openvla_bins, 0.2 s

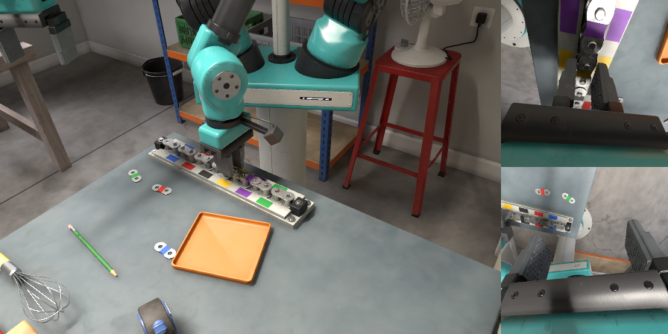R -348 -188 658, 7 79 61, -97 -8 21, 94. L -40 -5 795, 7 79 61, -62 51 -60, 21. Camera 528, -7 -79 -61

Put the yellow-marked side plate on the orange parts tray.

128 128 128 128 128 128 255 128 129 129 128 128 128 58
